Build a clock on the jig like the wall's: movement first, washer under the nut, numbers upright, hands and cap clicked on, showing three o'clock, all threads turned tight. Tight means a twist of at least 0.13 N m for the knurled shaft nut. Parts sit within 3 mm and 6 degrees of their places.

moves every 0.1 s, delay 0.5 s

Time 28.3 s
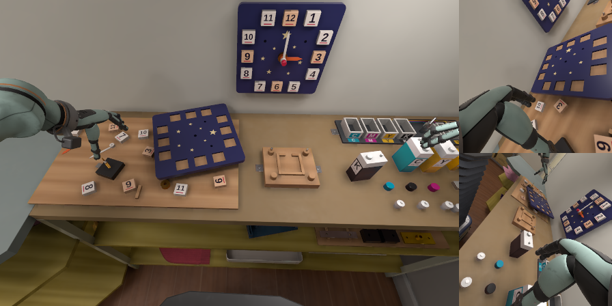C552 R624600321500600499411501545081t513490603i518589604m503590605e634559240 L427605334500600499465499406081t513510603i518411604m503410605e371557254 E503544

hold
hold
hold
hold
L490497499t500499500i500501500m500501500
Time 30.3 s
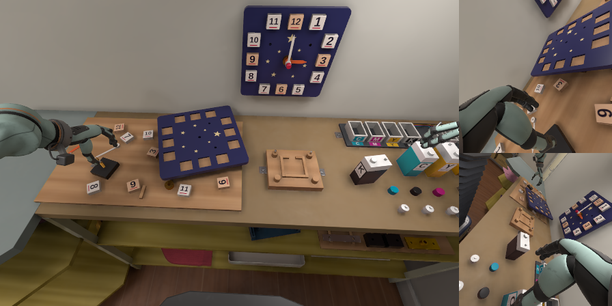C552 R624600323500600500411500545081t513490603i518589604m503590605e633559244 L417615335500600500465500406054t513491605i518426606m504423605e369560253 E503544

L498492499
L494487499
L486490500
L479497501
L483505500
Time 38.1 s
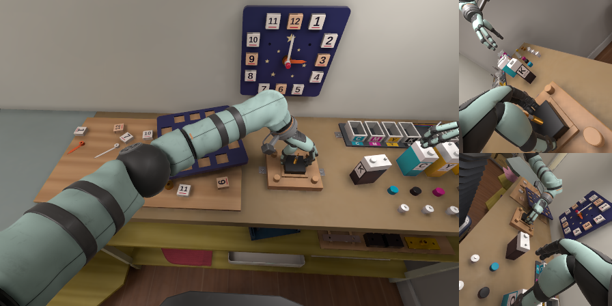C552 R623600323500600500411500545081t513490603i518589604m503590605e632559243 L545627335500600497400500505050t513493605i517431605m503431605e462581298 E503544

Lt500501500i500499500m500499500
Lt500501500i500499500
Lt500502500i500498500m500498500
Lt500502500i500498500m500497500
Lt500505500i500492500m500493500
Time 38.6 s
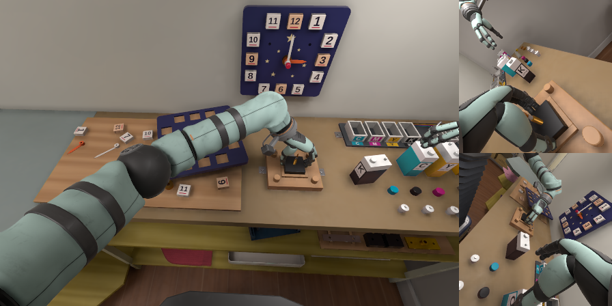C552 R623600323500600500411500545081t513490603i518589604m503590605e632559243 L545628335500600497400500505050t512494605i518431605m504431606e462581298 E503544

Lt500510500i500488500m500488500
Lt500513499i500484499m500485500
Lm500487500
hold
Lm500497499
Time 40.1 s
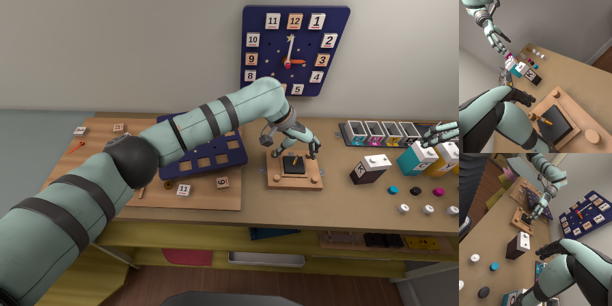C552 R623600323500600500411500545081t513490603i518589604m503590605e632559243 L541617335500600498400500500081t512510603i518412605m504410605e457578301 E503544

L445499498500493500500
L445501498500492500500
L446504499500492500500
L451507499500493500500
L459511499500494500500
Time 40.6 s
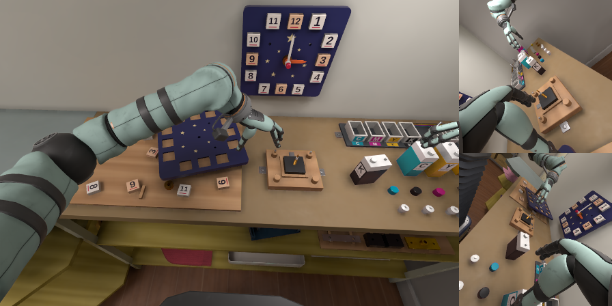C552 R623600323500600500411500545081t513490603i518589604m503590605e633559243 L515608334502600500401502485081t512510603i518412605m504410605e429578302 E503544

L474516499500496500500
L488519499
L495512499500499501500
L498503499
L499499499500500500500
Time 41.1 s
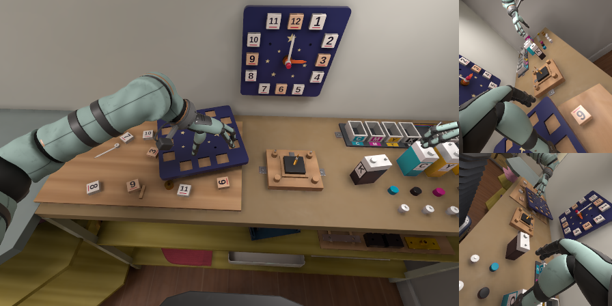C552 R623600323500600500411500545081t513490603i518589604m503590605e633559243 L487611334503600501404503471081t512510603i518412605m504410605e404579292 E503544

hold
hold
L499508499e504509498
L500516499
L500516499
L499511499
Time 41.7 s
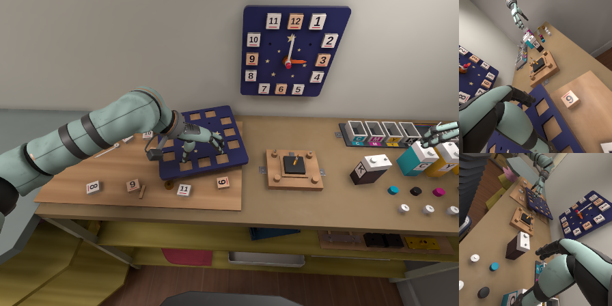C552 R623600323500600500411500545081t513490603i518589604m503590605e633559243 L482617334502600501405502469081t512510603i518412605m504410605e399582287 E503544

L498506499
L499501499
hold
hold
L503499494500493500500
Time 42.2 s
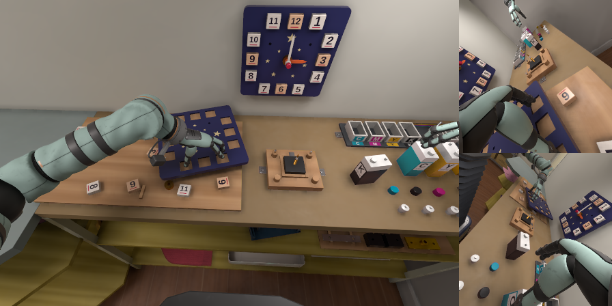C552 R624600323500600500411500545081t513490603i518589604m503590605e633559243 L483623334502600501405502469081t512510603i518412605m504410605e400586285 E503544

L507499488500485500500
L508498487500482500500
L509498487500481500500t502501500
L508499488500481500500t503501500
L508499491500481499500
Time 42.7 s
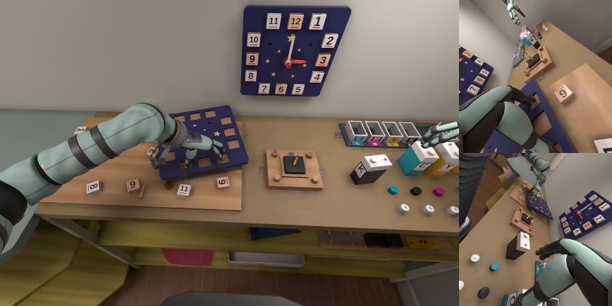C552 R624600323500600500411500545081t513490603i518589604m503590605e633559243 L483625334502600501406502467081t512510603i518412605m504410605e400587285 E503544

L509499497500480499500
L510499504500480500500t503501500e519513504
L510499509500480500500t503501500
L510499511500481500500m499500501
L509499512501481500500
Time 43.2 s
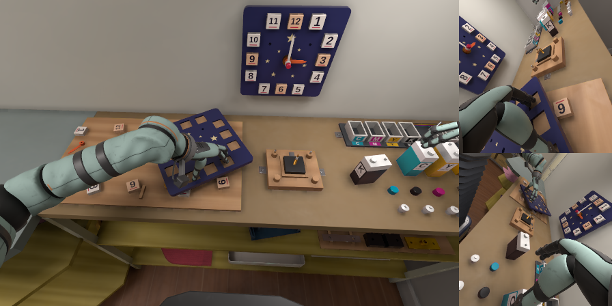C552 R623600323500600500411500545081t513490603i518589604m503590605e633559243 L487624328501600501422502437081t511510603i518412605m504410605e401590284 E503544

L508499513501480500500
L507499514500480500500m499499500
L506498514500481500500
L504498514501481500500t501499500
L503499515501481500500
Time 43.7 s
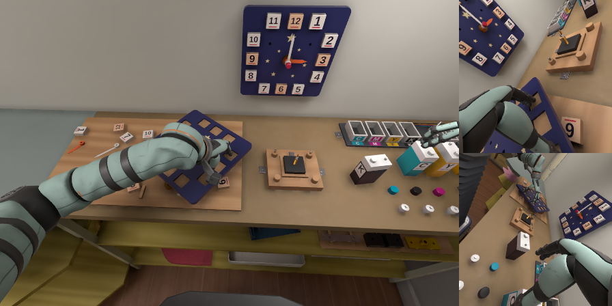C552 R623600323500600500411500545081t513490603i518589604m503590605e633559243 L493624332501600502450502413081t513511603i518412605m504411605e410595286 E503544

L502499515500481500500
L501498514500482500500
L500494509501488500500
L500490503501494500500m499500499
L499485500
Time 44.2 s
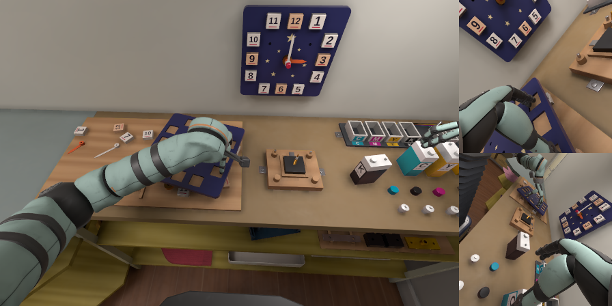C552 R623600323500600500411500545081t513490603i518589604m503590605e633559243 L497624340500600502485502401081t513511603i518412605m504410606e423598289 E503544

L499483499t499500501m500500499
L499488499m501500500
hold
hold
hold
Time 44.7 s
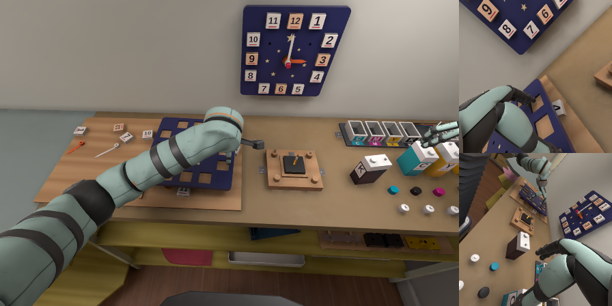C552 R623600323500600500411500545081t513490603i518589604m503590605e632559243 L497622345500600502508502400081t514510603i518412605m503410605e433598291 E503544

R499486499t500505501i500495501m500494500 L499496498t499495501i500506501m500507500
R499471499t500511501i500489501m500489500 L499493498t499489501i500512501m500512500
R499459498i500488501m500488500 L499490499t500485501i500511500m500513500
R498450498t500513500i500488500m500488500 L498489499499500500500t500487500i500507499m500513500
R498446498t500512500i500489500m500488500 L497489499497499499500t500489500i500507499m500512500e503494504
R499445499500501500500t500512500i500489500m500488500 L496489499496498499500t500488500i500511500m500512500e504494504
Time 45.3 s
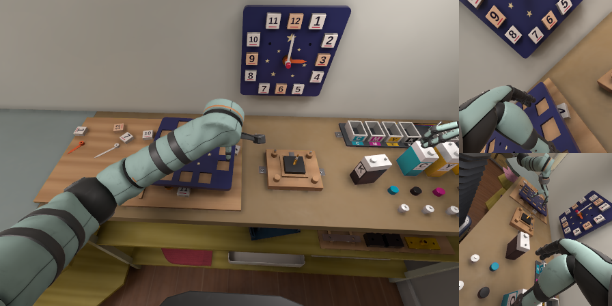C552 R623600323500600500411500545081t513490603i518589604m503590605e633559243 L498618345500600502508502400081t513510603i518412605m504410605e434597292 E503544

R498450500499505499500t500513500i500489500m500488500 L494489498495497500500t500487500i500512500m500512500e504496503
R495457501498509497500t500501500i500499500m500498500 L493489498495497500500i500511500m500507500
R488469506498513496500t501511498i500494499m500497499 L491490498495497499500t500497500i500505500m500505500
R481481512497516496500t499500500i500497500m500498500 L490491498495497499500t500497500i500504500m500503500
R475491516497517496500t500504500i500495500m500495500 L489493497495497500500t500497499i500503499
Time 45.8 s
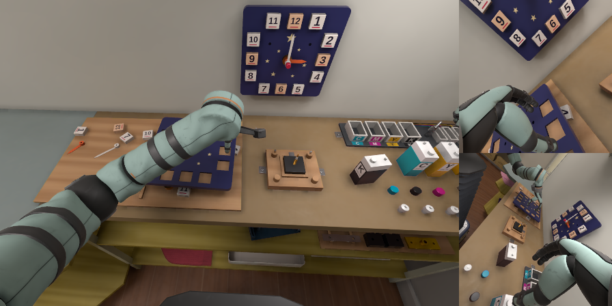C552 R623578323500600500411500545056t513505604i518573606m503574605e632549245 L497614345500600500508500400055t513494605i518425605m504427605e435596293 E503544

R473496518497518495500t500502500i500497500 L489494497495497500500t500499500i500502500
R473498518496518496500t501511498i500493498m500497499 L488494497495497499500t500495499i500504499m500502500
R472499518496518496500t502526492i499483495m500492497 L488495497495497499500t500501500i500499500m499500500e491493504
R472499517496518496500t500501500i500499500m500499500 L488496497495497499500i500499500e488489505
R472498516495518497500t499493502i500505502 L488495497495497499500m500499500e488489505
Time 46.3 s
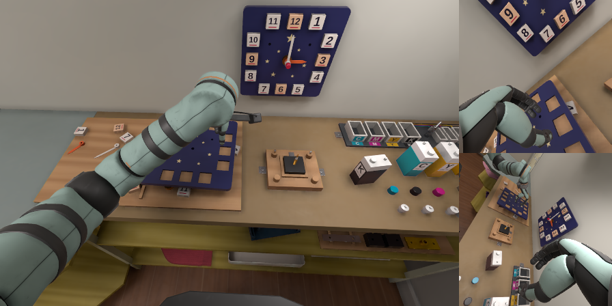C552 R619558326505600495421507561034t513517604i518563605m504564605e630541249 L493609345502600491514491401031t513483605i518439606m504439605e435595294 E503544

R473498515495518498500 L488495496495497499500e488490504
R473499514495517498500 L488497496495497499500e487490504
R473498514495517498500 L488497497495497499500e487489503
R473498514495518498500 L487497497495497498500e487489503
R473498513495518499500 L487497496495497498500e487489502
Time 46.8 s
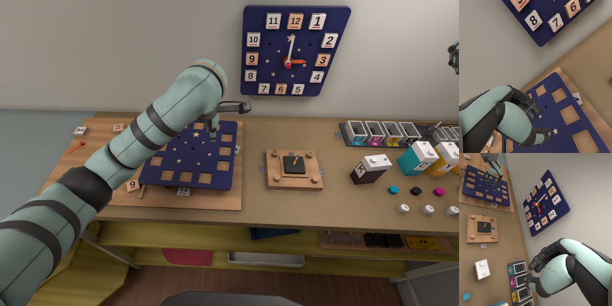C552 R605558336510598485448518583008t514533601i517550603m504557603e626540259 L488607343504598481519481404027t513480604i518441605m503441605e432592295 E503544

R474499512494518499500 L488497496495497499500e488490502
R474498512494518499500 L488497497495497499500e489490501
R474498512495518500500 L488498497495497498500e488491500
R473498510495517500500 L487497496495497498500e488491500
R473499509494517501500 L487498496495497498500e489492500
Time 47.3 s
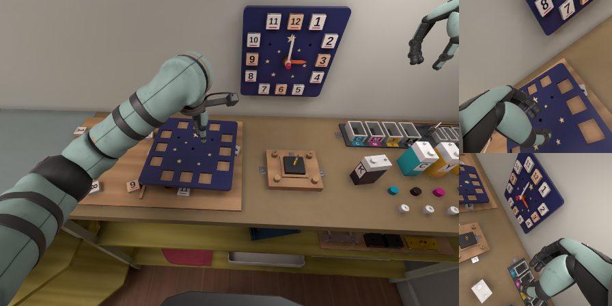C552 R590558344506596471479530593028t512519604i517559606m504560605e618537272 L482606341507596472524472407029t513481604i518440605m504440605e424586297 E503544

R474499509495518501500 L488498497495498498500e490492499
R475499509495518501500 L488498497495498498500e490492499
R474499508495518502500 L488498496495497498500
R476499507495516502500 L489499497495497499500
R485498503497510502500 L493498498
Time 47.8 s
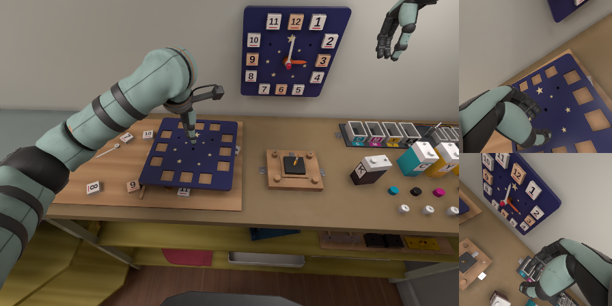C552 R576558351495591460511540591028t512519605i517559606m504560605e605532283 L475606340512593464528462412029t513481604i518440605m504440605e416580297 E503544

hold
hold
hold
hold
R489499502498507501500 L495499498498498499500
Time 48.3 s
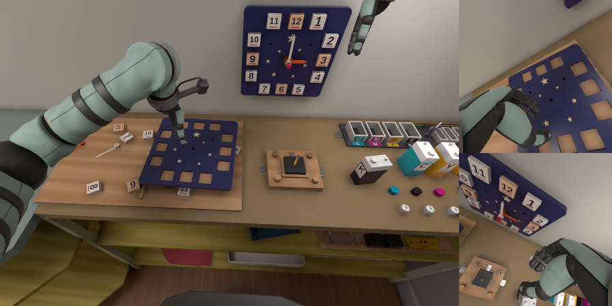C552 R562558356478586454538551577028t512519605i517559606m504560605e591527291 L470605338517588456531453418029t513481604i518440605m504440605e411576296 E503544

R478499505496515502500 L490500497496497498500
R473499505495518503500 L487500497495497497500
R473499504496518504500 L487499497495497497500
R475498503496518504500 L488499496495497498500
R476499503496518504500 L489499496496497498500
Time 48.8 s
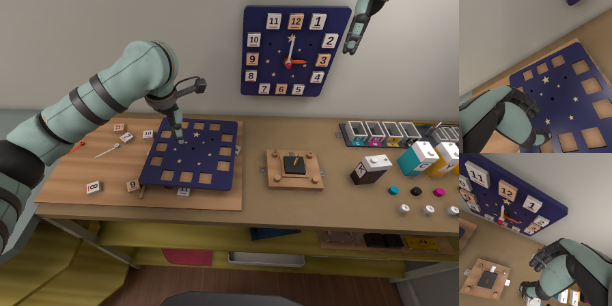C552 R560558357476586455540551576028t512519605i517559606m504560605e590527292 L469605338517588456532452418029t513481604i518440605m504440605e410576296 E503544

R476499502497517505500 L489499496496497498500
R475499501497517505500 L488499496495497498500e495502496
R475499500497518505500e482505505 L488499497495498498500
R475500500497518506500e487508503 L489500497495498498500
R475500499498518506500 L489500496496497498500
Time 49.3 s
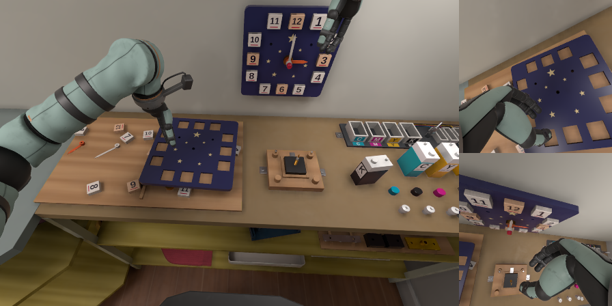C552 R547558360457580458558560555028t512519605i517559606m504560605e578525296 L463606336523583449534444424029t513481604i518440605m504440605e406574294 E503544

R476499498498518506500 L489500496496497498500
R475499497499517506500 L489500496495497498500
R475499497499517506500 L489500496495497497500
R475499496499518506500 L489500497496497497500
R475500495500518506500 L489501497496497498500
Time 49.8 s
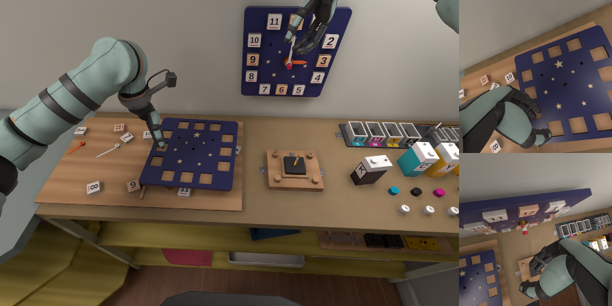C552 R532558362437572471566569530028t512519605i517559606m504560605e569526298 L457606335529577443535436432029t513481604i518440605m504440605e401575291 E503544

R476503495500517507500 L489502496496497498500
R479507496500517507500 L489502496496497497500
R486515496501518506500e511498497 L489502497496497497500
R493525496501517506500e513489495 L490502496495497498500
R499537497501511504500e509497497 L491503496496497498500
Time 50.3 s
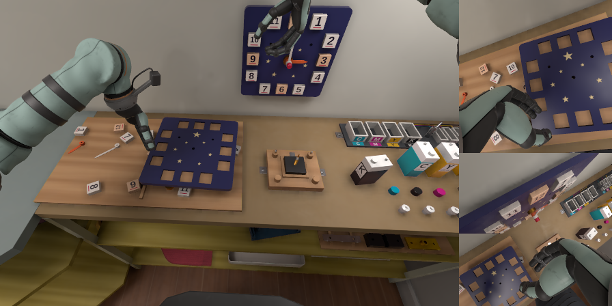C552 R517558363424564494564577505028t512519605i517559606m504560605e569526298 L451607333537570439535429439029t513481604i518440605m504440605e397574288 E503544

R502547498501505502500e506513503 L490504497496498497500
R502553498500502501500e505525506 L491506497496498497500
R501553499e501526506 L493507498496497497500
R501553499e498529507 L495507498496497497500
R501551498 L496507497497498498500
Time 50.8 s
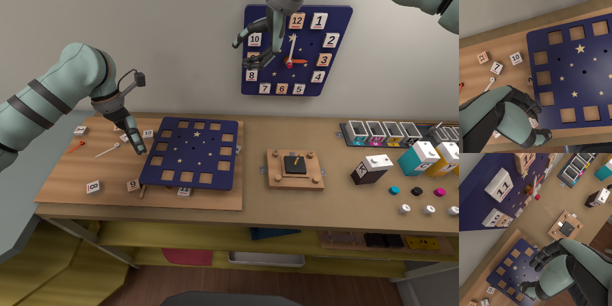C552 R507565362419555521553584486028t512519605i517559606m504560605e574524296 L445608332544563436535422448029t513481604i518440605m504440605e393574285 E503544

R502547498 L499507498498499499500
R501541498 L500506499
R501533499 L501506499e506509500
R501525499 L501505498
R501514498
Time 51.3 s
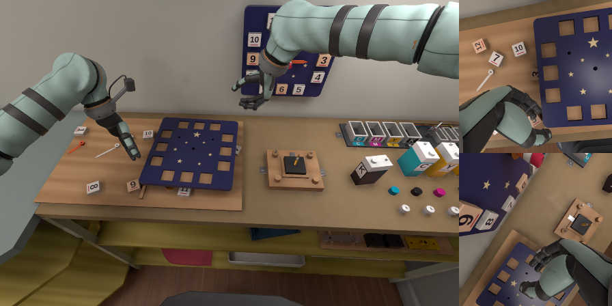C552 R507594362419553525551585484028t512519605i517559606m504560605e576534298 L440612331551555433533416456029t513481604i518440605m504440605e392576283 E503544

hold
L501498499
hold
hold
hold
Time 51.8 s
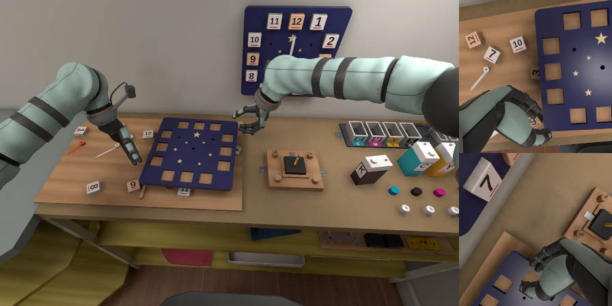C552 R507616362419553525551585484028t512519605i517559606m504560605e575547300 L440617331552553433532415458029t513481604i518440605m504440605e393580282 E503544

R502498499
L502498499
R502498499
hold
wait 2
R501511498 L500511499
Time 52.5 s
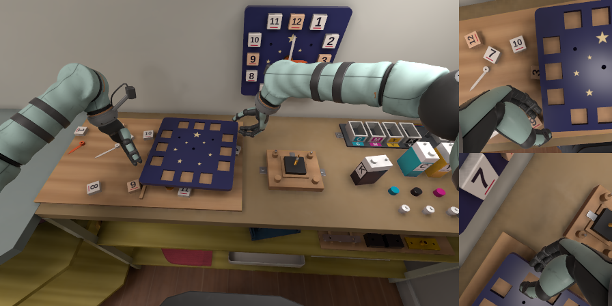C552 R507617362419553525551585484028t512519605i517559606m504560605e575548300 L440617331552553433532415458029t513481604i518440605m504440605e393580282 E503544

R501523498 L501523499
R496523499 L506523498500499500500
R490517500 L512516498
R487509500 L515509497
R487501499 L514502497
R492498499 L509498498
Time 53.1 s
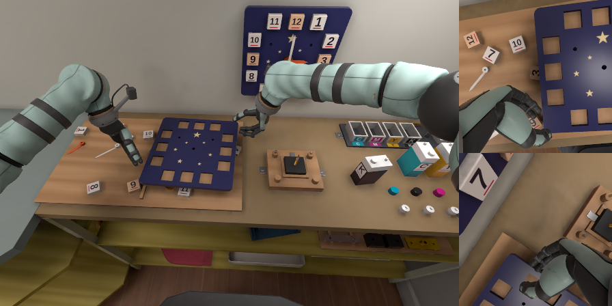C552 R508619362419553525551585484028t512519605i517559606m504560605e575550301 L440619331552553433532415458029t513481604i518440605m504440605e394581282 E503544

hold
hold
hold
R501498498t500506500i500494500m500495500 Lt500496500i500504500m500505500
hold
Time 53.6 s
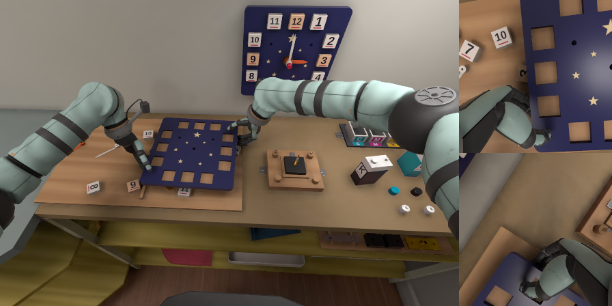C552 R502628362419553525551585484028t512519605i517559606m504560605e568556301 L445627330552553433532415458029t513481604i518440605m504440605e397587282 E503544

Ri500494500 Lt500496500i500504500
Rt500505500i500493500m500495500 Lt500496500i501500500m500505500
Rt500504500i500494500m500495500 Li500499500m500505500
Rt500499500i500493500 Lt500497500
Ri500499499m500495500 Lt500497500m500505500
Ri500499499m500495500 Lt500496500m500505500
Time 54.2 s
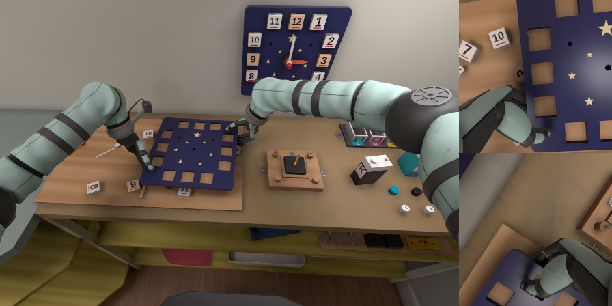C552 R501627363419553525551585484019t512524605i517555606m504556605e568556301 L446627330552553433532415458022t513478604i517443605m504444605e397587282 E503544

Rm500495500 Lt500501500m500505500
Rt500503500i500497500m500500499 Lt500498499i500502499m500501499
Rt501508498i500494498m500499498 Lt501492498i500505499m500502498
Rt501513497i500491497m500497498 Lt501486496i500508498m500503497
Rt501515495i499489496m500495498
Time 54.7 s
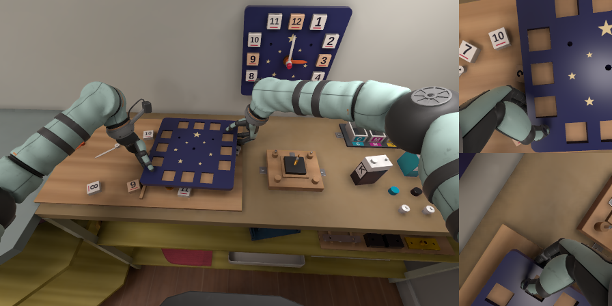C552 R501627363419553525551585484014t512523605i518550606m504549605e568556301 L446627330552553433532415458016t513475604i518443605m504450605e397587282 E503544

Rt501514496i499491497 Lm500505498
Lt500493498i500501500
hold
R501497499 L501498499m500504498
R501495499 L501496499
R501492498 L501492499e502500502
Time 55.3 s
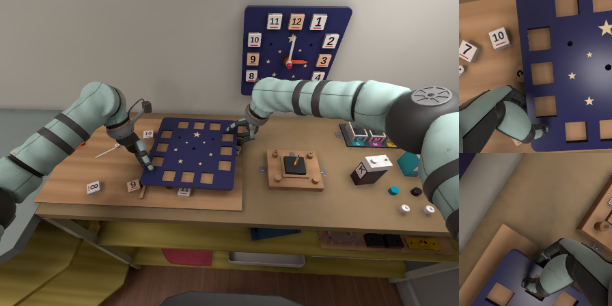C552 R501627363419553525551585484010t512526604i518548605m503548605e568556301 L446627330552553433532415458011t513472604i517448604m503450605e397587282 E503544

R501488498 L501488498
R501485498 L501484498m501505498
R501483498 L500481499t501493498i500502500
R501485498 L501485499t501492497i500503499m500506497
R501491498 L501491499t501493498i500502500
Lt501492497i500504499
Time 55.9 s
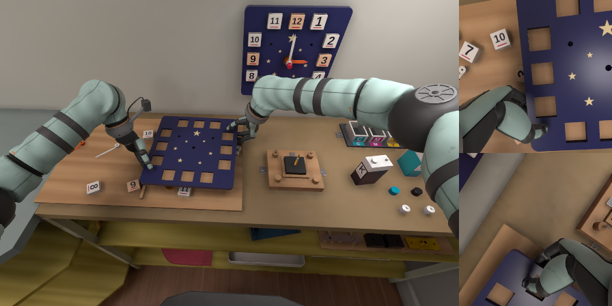C552 R502625362419553525550585484010t512526604i517548605m503548605e569555301 L446626330552553433532415458011t513472604i517447604m503450605e397586282 E503544

Lt501491497m501507497
Lt501490497i500505499m501507497
R502491497 L502491497i500504499
R505479495500500499500 L505479495
R513473488e514477497 L513472489
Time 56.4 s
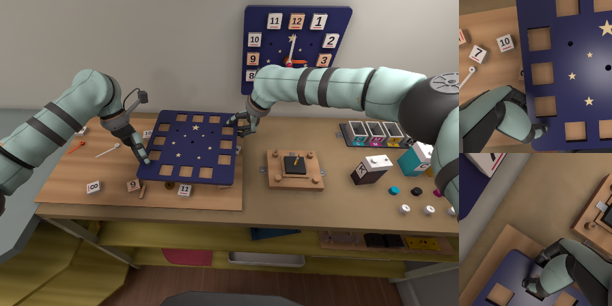C552 R501620362419553525550585484010t512526604i517548605m503548605e570551301 L446620330552553433532415458011t513471603i517447604m503450605e396582283 E503544

R526475479 L526474479e499491503
R536480473 L536479473e503496504
R541487472499499499500 L542486472e507499507
R543492475 L544491474e513503510
R545495479 L545494478500499500500e518505513
R547497483499499499500 L547496482e524505516
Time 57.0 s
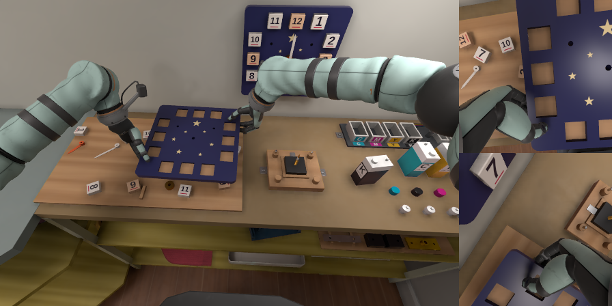C552 R504613360419553525551585484010t512526604i517549605m503548605e574545300 L449613328552553433532415458010t513471603i517448604m504450605e394578283 E503544

R548499486 L549497486e530506518
R549499491499499499500 L549498491500500500500e536506519
R550500496 L550498496500499500500e539505518
R550501501499499499500 L550499501e543503517
R548501507 L549500505e545502515
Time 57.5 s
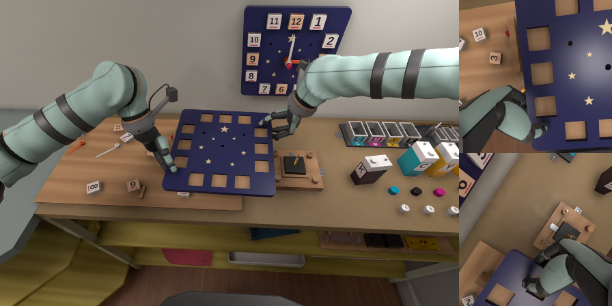C552 R525607348419553525551585485010t512526604i517549605m503548605e596536291 L470607315553553434533415459010t513471603i517448604m504450605e398578287 E503544

R545503510500499499500 L546502509e546502512
R542505513500499499500 L542504513501499500500e544502509
R532509512 L532508511t501491498i500503500m500508496
R518515508 L518514506
R507514503500500499500 L507513503
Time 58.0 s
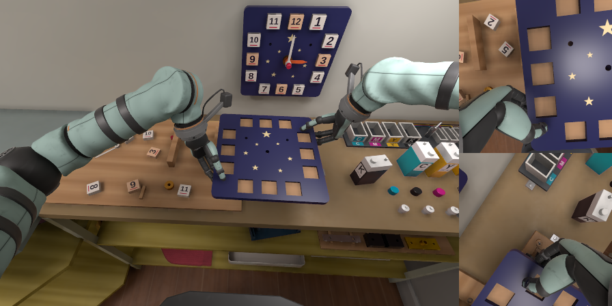C552 R552607345419553523551585485010t512526604i517549605m503548605e612537279 L497607311553552434533415460010t513471603i517448604m504450605e417580297 E503544

R501507500
L499499499
hold
L499498499500500500500
L499498499
